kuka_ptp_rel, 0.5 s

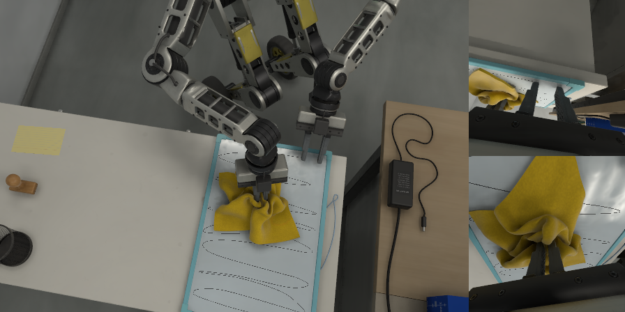R joints 44 55 -36 86 -128 88 -136, 519 -425 37, 27 -15 -95, 47 88 0, 8. L joints 82 -19 -110 55 -121 36 -129, 511 -258 21, 49 -51 -71, 72 69 0, 30. Torso joints 282. Camera 708 -628 1017, -29 20 -94, 58 82 -1

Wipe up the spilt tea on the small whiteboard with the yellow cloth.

R: PTP_REL {A1 -12.25, A2 14.60, A3 4.56, A4 10.48, A5 8.53, A6 -6.97, A7 1.82}
R: GRIP(6.6)
L: PTP_REL {A1 -0.02, A2 -0.03, A3 0.00, A4 -0.06, A5 0.05, A6 -0.02, A7 -0.07}
